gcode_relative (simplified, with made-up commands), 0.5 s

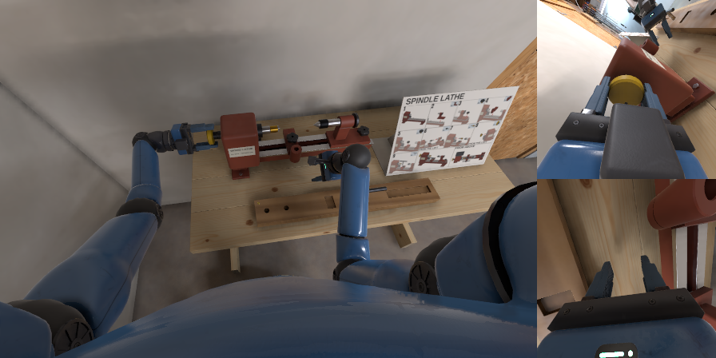R 512 -245 824, 38 27 -88, 92 0 40, 50. L 629 107 945, 0 -100 1, -35 -1 -94, 56. Base. Camera 96 -10 1533, 50 -7 -86, -14 -99 0

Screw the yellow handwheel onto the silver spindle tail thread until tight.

T2 G91 G1 X0.7 Y-0.2 Z-0.3 A-0.3 B-0.3 C0.0 S68.3
